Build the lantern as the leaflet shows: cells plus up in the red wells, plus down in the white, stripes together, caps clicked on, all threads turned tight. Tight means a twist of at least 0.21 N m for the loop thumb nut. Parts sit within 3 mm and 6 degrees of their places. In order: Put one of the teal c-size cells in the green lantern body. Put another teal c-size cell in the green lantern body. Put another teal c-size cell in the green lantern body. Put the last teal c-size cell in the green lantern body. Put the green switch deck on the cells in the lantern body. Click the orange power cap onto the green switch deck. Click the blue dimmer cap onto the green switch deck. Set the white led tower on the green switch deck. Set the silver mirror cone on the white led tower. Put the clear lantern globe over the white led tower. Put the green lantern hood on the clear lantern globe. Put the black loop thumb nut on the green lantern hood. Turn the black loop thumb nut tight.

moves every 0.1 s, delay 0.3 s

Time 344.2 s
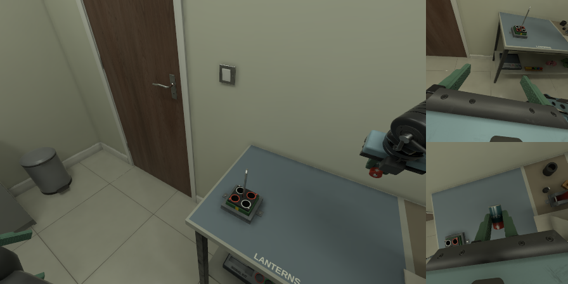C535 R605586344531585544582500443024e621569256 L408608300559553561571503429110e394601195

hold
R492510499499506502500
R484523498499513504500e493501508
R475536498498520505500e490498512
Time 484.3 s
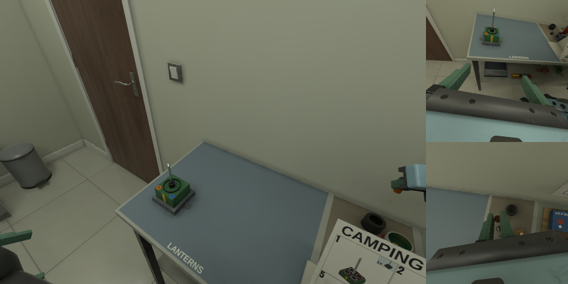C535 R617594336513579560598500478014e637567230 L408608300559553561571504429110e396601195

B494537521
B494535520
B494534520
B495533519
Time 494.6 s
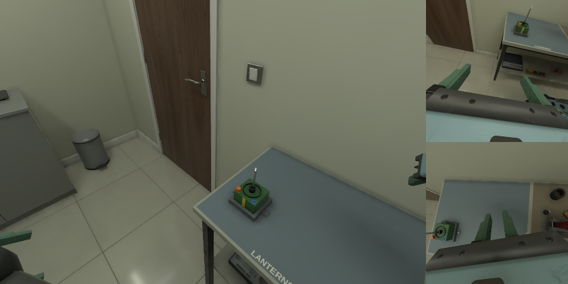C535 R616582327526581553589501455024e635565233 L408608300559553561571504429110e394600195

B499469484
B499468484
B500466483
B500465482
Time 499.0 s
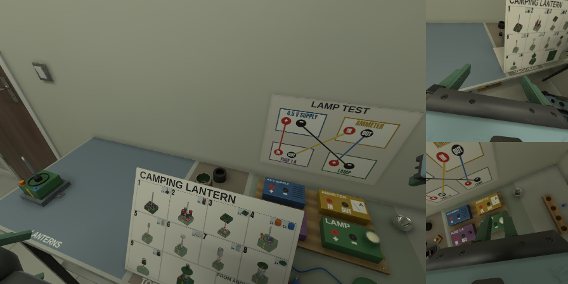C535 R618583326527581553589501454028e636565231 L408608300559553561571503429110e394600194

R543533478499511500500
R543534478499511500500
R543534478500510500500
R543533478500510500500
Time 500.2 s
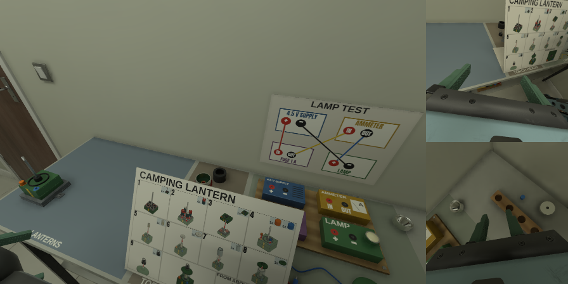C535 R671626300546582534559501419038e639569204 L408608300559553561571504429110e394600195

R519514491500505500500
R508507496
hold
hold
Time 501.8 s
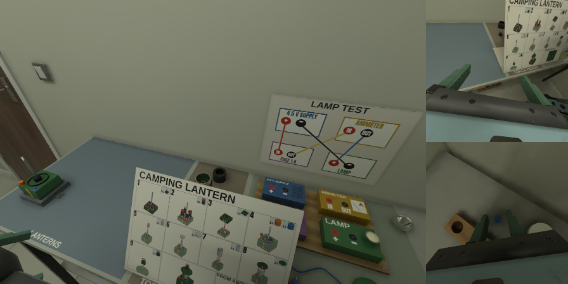C535 R698652292551582526546499411038e635579214 L408607300559553561571504429110e394600194

hold
hold
hold
hold
hold
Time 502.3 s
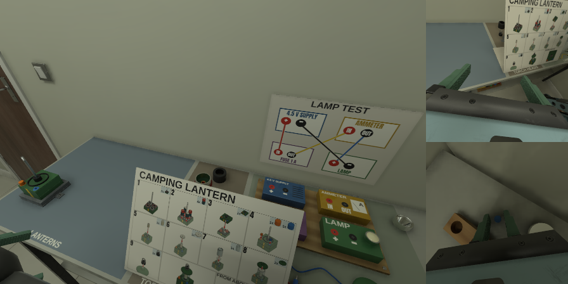C535 R698652292551582526546499411022e635580214 L408607300559553561571504429110e394600194

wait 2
R497489501500499500500
R491477504500496500500
R475473511500490500500
R457477517500483501500
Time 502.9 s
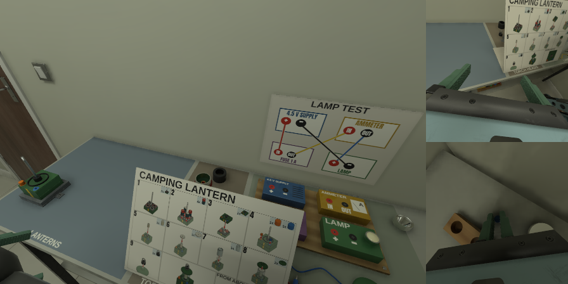C535 R698652292551582526546499411014e635580214 L408607300559553561571504429110e394600194

R447478520500480501500
R445477521500479501500
R445477522499478501500
R445477522499478500500e502490498
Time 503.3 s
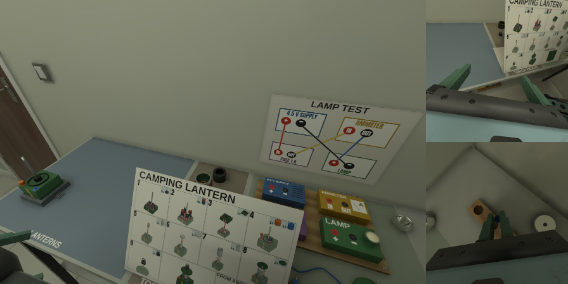C535 R684640297546582535562499421014e638574208 L408607300559553561571504429110e394600194

R444478521500479500500e502492501
R444477521500479501500e501495504
R444478520500479501500
R444476521500479501500
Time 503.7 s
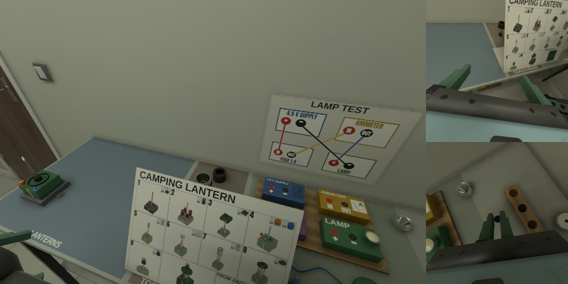C535 R660630307532582548584499445014e639570205 L408608300559553561571504429110e394601195

R443479520499478501500
R444477520500478501500
R444476520500479501500
R444476519500479500500
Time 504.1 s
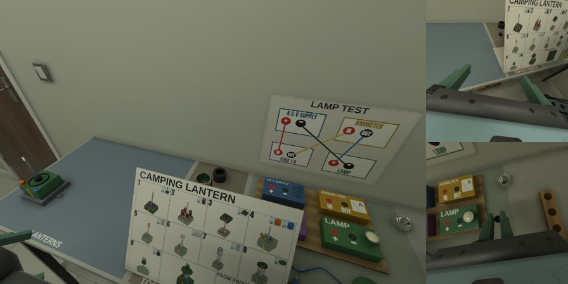C535 R635620315515582555597499475014e639569208 L408608300559553561571504429110e394600195

R444477519500479500500e494501530
R444477519500479501500e493499533
R444477519500479501500
R445478518499479500500
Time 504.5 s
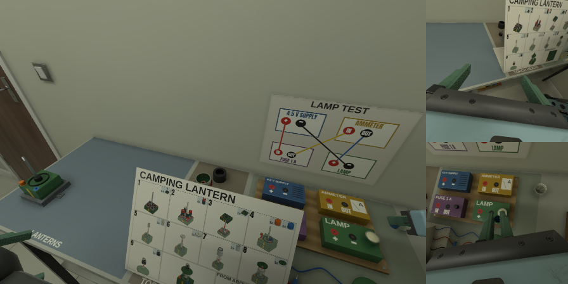C535 R610610323497582557600499507014e638571218 L408608300559553561571504429110e394600195

R445476518500479500500
R444476517500479501500
R446478516500480501500
R450479515500481500500
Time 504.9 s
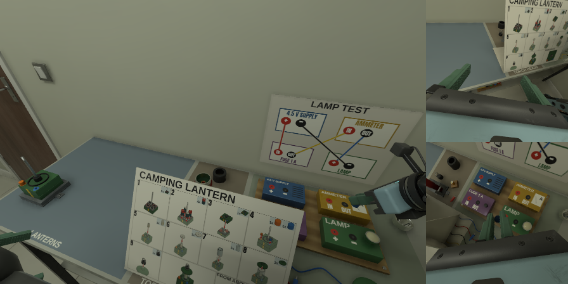C535 R585599331479582552592499539014e633571233 L408607300559553561571504429110e394600194

R462484512500485500500
R475489508500491501500
R488495503500496501500
hold
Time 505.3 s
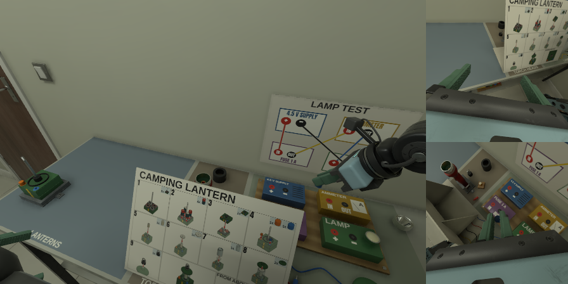C535 R563589338464582544577500564014e624569250 L408607300559553561571504429110e394600194

hold
hold
hold
B500501500
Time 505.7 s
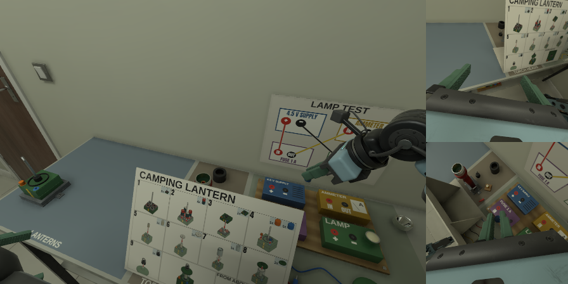C535 R558588339461582541573500568014e621568256 L408607300559553561571504429110e394600194

B500503501
B500506502
B500509502
B500511502
B500513503
B500515504
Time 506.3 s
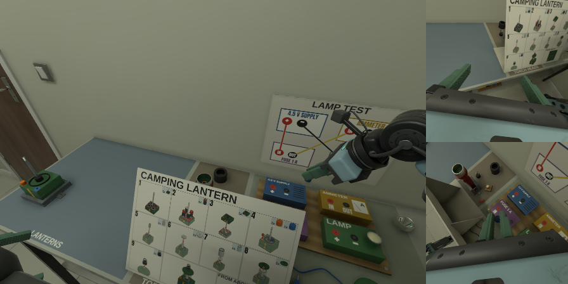C535 R558588339461582542573500568014e620568256 L407607300559553561571504429110e393600194

B500518505
B500520505
B500522505
B500524506
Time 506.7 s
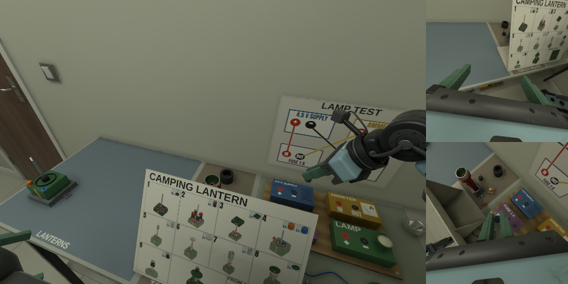C535 R558588339461582542573500568014e620568255 L408607300559553561571504429110e394600194

B501526506
B501528507
B500530507
B500531508
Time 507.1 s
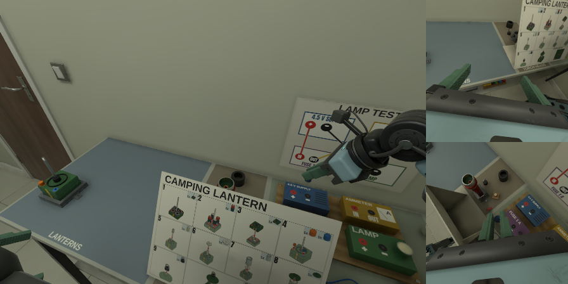C535 R558588339461582542573500568014e621568255 L408607300559553561571504429110e394600194

B500532508
B500534508
B500535508
B500536509
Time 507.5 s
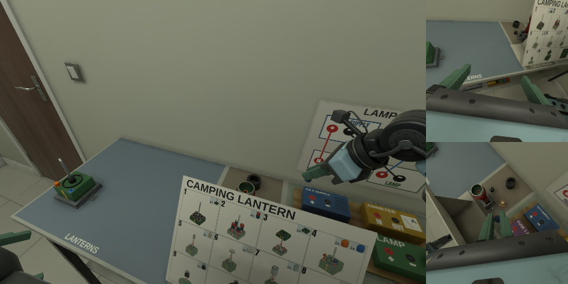C535 R558588339461582542573500568014e621568255 L408607300559553561571504429110e394600194

B500537509
B500538510
B500539510
B500539510
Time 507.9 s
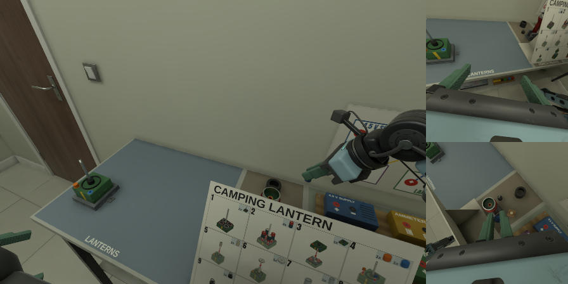C535 R558588339461582542573500568014e621568255 L408607300559553561571504429110e394600194

B500539509
B500540509
B500540510
B500539510
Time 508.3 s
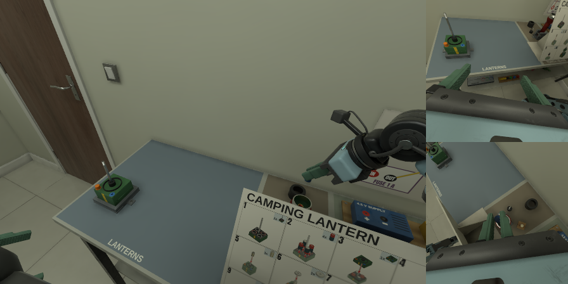C535 R558588339461582542573500568014e621568255 L408607300559553561571504429110e394600194

B500539510
B500539509
B500538509
B500537509
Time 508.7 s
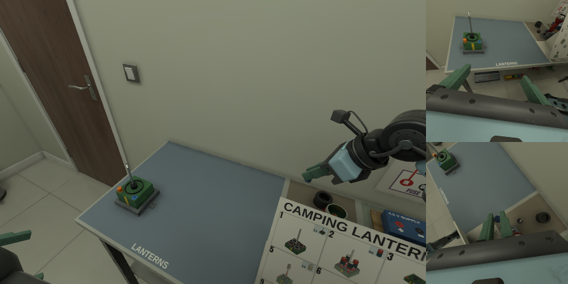C535 R558588339461582542573500568014e621568255 L408607300559553561571503429110e394600194

B500537509
B500536509
B501535509
B501533508
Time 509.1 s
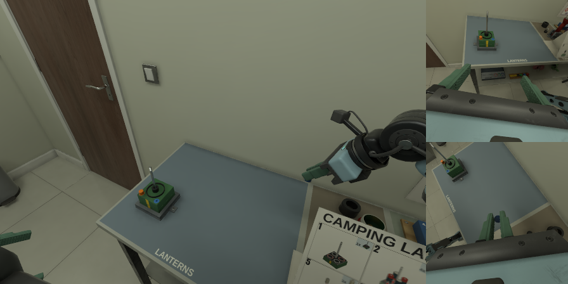C535 R558588339461582542573500568014e621568255 L408607300559553561571503429110e394600194

B500532508
B500530507
B500528507
B500527507
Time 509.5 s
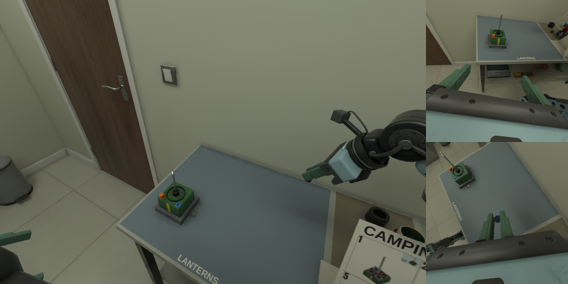C535 R558588339461582542573500568014e621568255 L408607300559553561571503429110e394600194

B500525506
B500523505
B500521505
B500519505
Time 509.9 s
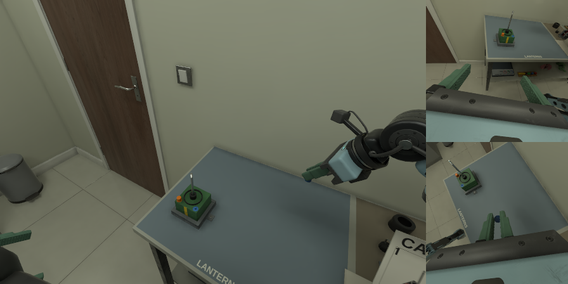C535 R558588339461582542573500568014e621568255 L408607300559553561571504429110e394600194

B500516504
B500514504
B500512503
B500510502
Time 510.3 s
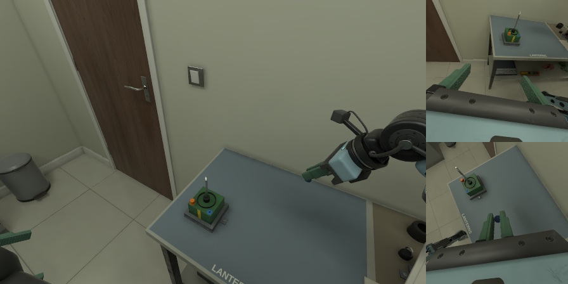C535 R558588339461582542573500568014e621568255 L408607300559553561571503429110e394600194

B500507502
B500504501
B500502500
hold
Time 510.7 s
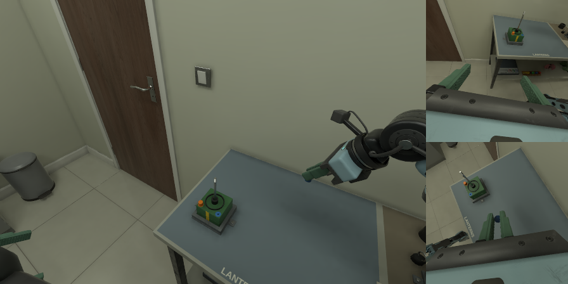C535 R558588339461582542573500568014e621568255 L408607300559553561571503429110e394600194

hold
R489509501
R477518501
R465528502
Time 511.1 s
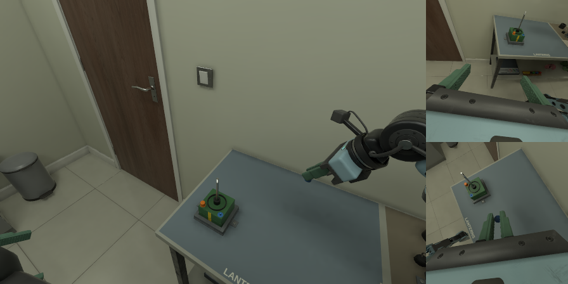C535 R558588339461582542573500568014e621568255 L408607300559553561571504429110e394600194

R457534502
R453538502500499500500
R452538502
R452538502
